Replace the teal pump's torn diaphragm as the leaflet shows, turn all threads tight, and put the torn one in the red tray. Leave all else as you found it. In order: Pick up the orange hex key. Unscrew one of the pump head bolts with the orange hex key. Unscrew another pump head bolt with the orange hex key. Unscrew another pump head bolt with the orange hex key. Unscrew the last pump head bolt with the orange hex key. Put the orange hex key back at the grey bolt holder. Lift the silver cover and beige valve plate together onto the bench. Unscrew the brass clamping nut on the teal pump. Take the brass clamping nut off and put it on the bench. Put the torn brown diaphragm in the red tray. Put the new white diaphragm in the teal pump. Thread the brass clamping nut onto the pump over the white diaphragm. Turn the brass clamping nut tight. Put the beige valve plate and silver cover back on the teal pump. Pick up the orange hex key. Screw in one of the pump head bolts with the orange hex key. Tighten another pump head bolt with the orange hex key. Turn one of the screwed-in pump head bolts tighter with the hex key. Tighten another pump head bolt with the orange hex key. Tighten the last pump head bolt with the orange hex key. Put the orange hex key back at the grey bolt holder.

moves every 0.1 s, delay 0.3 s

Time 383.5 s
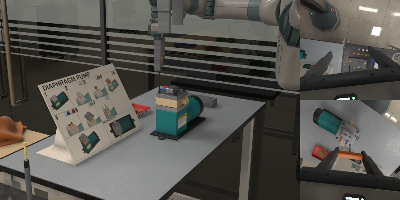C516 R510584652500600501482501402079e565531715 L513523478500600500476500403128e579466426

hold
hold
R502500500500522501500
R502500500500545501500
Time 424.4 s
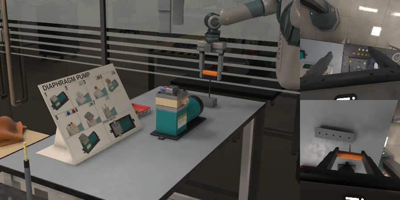C516 R571616733500600501583500444079e653526734 L513523478500600500476500403128e579466426

hold
R504495510
R507493521
R510498530
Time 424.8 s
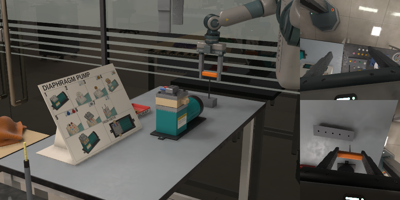C516 R571617733500600500583500444079e653526734 L513523478500600500476500403128e579466426

R511505530
R508508522
hold
R502501505
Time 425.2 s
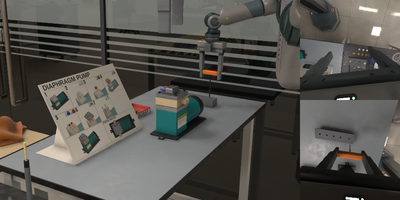C516 R573616739500600500583500444079e654525733 L513523478500600500476500403128e579466426

hold
hold
R501499499
R501500499
